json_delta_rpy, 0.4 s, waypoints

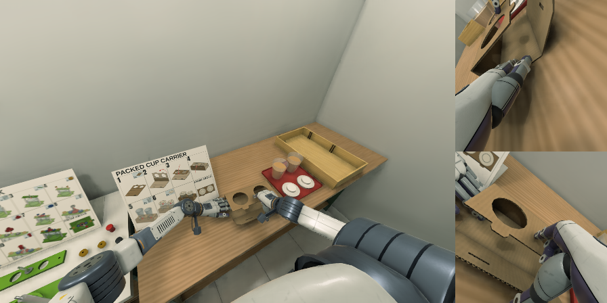R 380 -354 935, 12 -1 -99, 99 -10 12, 73, tips 15 -12 123, 16 107 123, 6 44 74, -10 40 66, -21 39 59. L 482 -160 832, 2 -14 -99, 1 99 -14, 31, tips 55 -104 75, 27 -143 97, 4 -155 99, -18 -145 97, -40 -123 85. Base. Camera 119 -39 1605, 67 -36 -65, -47 -88 0

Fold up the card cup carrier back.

{"right": {"position": {"x": -8.9, "y": 0.2, "z": -14.0}, "rotation": {"roll": -1.0, "pitch": -10.5, "yaw": 0.1}, "grip": 0.75, "thumb": {"thumb_x": -0.1, "thumb_y": -0.1, "thumb_z": 0.0}, "index": {"index_x": 0.0, "index_y": 3.7, "index_z": -1.9}, "middle": {"middle_x": -0.1, "middle_y": 0.7, "middle_z": -0.4}, "ring": {"ring_x": 0.0, "ring_y": 0.0, "ring_z": 0.1}, "little": {"little_x": 0.5, "little_y": 0.0, "little_z": 0.1}}, "left": {"position": {"x": -4.5, "y": 15.2, "z": -29.1}, "rotation": {"roll": 8.0, "pitch": 1.1, "yaw": -0.8}, "grip": 0.16, "thumb": {"thumb_x": 0.5, "thumb_y": 0.5, "thumb_z": 0.8}, "index": {"index_x": 0.9, "index_y": 21.3, "index_z": 18.0}, "middle": {"middle_x": 1.7, "middle_y": 31.1, "middle_z": 24.9}, "ring": {"ring_x": 0.7, "ring_y": 5.9, "ring_z": 6.2}, "little": {"little_x": -0.3, "little_y": 0.6, "little_z": -0.6}}, "base": {"forward": 0.0, "left": 0.2, "turn_left": 0.0}}
